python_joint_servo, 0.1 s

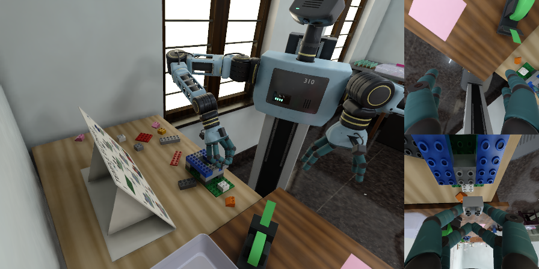R joints 87 80 -102 133 -90 43 75, 396 -150 116, 24 56 -79, -90 43 3, 25, tips 18 -18 131, 19 23 132, -19 5 127, -19 -5 127. L joints 101 45 -83 108 -78 102 -14, 432 150 251, 0 0 -100, 19 -98 0, 112, tips 19 66 131, 19 -66 131, -19 -66 131, -19 66 131. Torso joints 615. Base. Camera 1022 13 624, -78 -33 -53, -43 90 8
right.servo_j([1.519, 1.391, -1.784, 2.328, -1.576, 0.751, 1.312])
right.gripper.move(0.025)
right.move_thumb(0.018, -0.018, 0.131)
right.move_index(0.019, 0.023, 0.132)
right.move_middle(-0.019, 0.005, 0.127)
right.move_ring(-0.019, -0.005, 0.127)
left.servo_j([1.757, 0.777, -1.444, 1.887, -1.360, 1.774, -0.239])
left.gripper.move(0.112)
left.move_thumb(0.019, 0.066, 0.131)
left.move_index(0.019, -0.066, 0.131)
left.move_middle(-0.019, -0.066, 0.131)
left.move_ring(-0.019, 0.066, 0.131)
torso.move(0.615)
base.move(0.000, 0.000, 0.000)

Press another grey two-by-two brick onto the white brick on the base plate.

right.servo_j([1.468, 1.241, -1.837, 2.225, -1.686, 0.658, 1.383])
right.gripper.move(0.010)
right.move_thumb(0.019, 0.007, 0.120)
right.move_index(0.020, -0.019, 0.108)
right.move_middle(-0.019, -0.017, 0.112)
right.move_ring(-0.019, 0.017, 0.112)
left.servo_j([1.757, 0.778, -1.443, 1.889, -1.358, 1.774, -0.238])
